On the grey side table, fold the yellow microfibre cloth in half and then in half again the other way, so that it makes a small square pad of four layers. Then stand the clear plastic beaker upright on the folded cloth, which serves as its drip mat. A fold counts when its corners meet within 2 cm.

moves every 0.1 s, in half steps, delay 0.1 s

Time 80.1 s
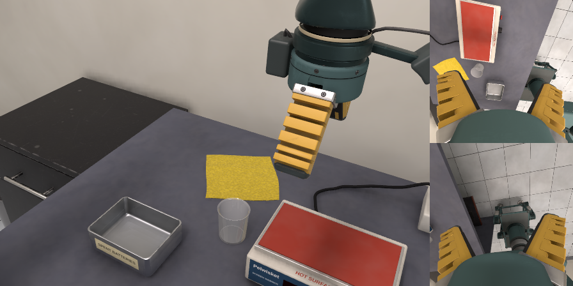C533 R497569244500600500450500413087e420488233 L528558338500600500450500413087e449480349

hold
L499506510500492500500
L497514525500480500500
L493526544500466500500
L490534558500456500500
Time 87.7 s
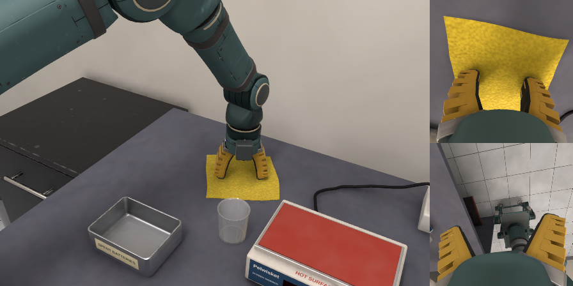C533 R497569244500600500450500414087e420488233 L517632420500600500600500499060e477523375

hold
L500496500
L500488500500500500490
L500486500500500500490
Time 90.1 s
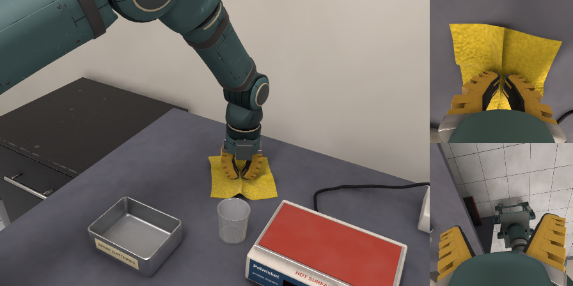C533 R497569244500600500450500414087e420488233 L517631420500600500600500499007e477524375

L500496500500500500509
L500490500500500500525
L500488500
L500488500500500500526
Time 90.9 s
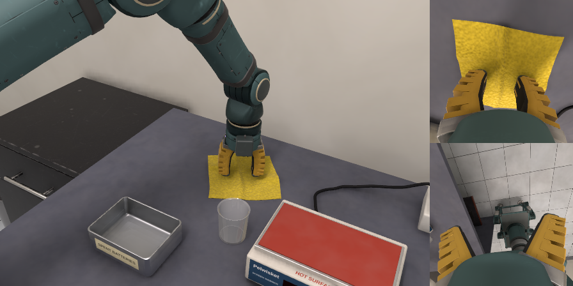C533 R497569244500600500450500414087e420488233 L517629420500600500600500499044e477522374

L500510500
L501510499
hold
hold
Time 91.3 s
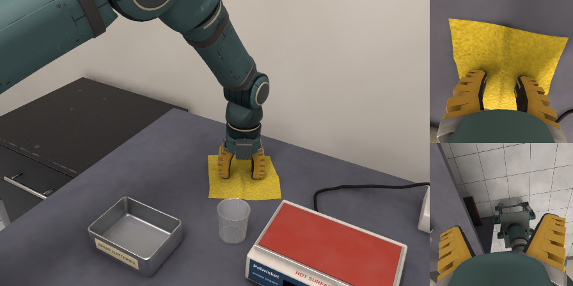C533 R497569244500600500450500414087e420488233 L517631420500600500600500499044e477523374

L500504500500500500493
hold
hold
L500502500500500500504
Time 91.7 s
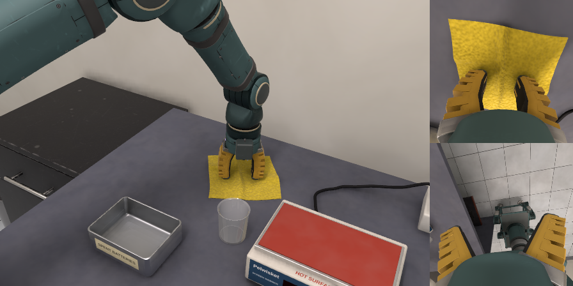C533 R497569244500600500450500414087e420488233 L517631420500600500600500499044e477523374

hold
hold
L500504500500500500504
hold
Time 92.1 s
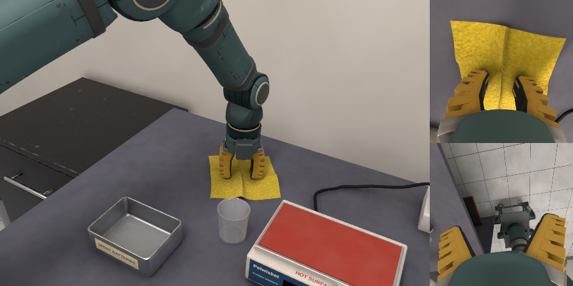C533 R497569244500600500450500414087e420488233 L517631420500600500600500499040e477523374

hold
hold
hold
hold
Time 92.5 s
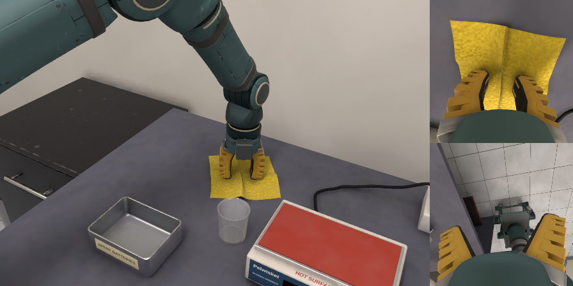C533 R497569244500600500450500414087e420488233 L517631420500600500600500499035e477523374

L500502500500500500504
hold
hold
hold
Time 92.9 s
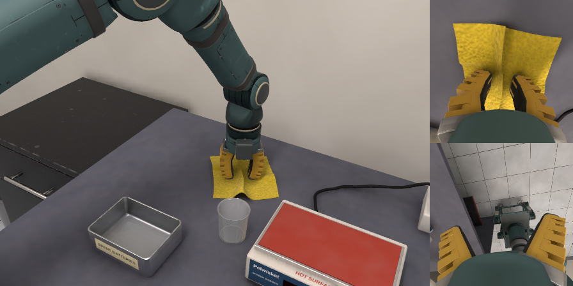C533 R497569244500600500450500414087e420488233 L517631420500600500600500499031e477523374

L500504500499500501504
hold
L500504500500500500500
hold
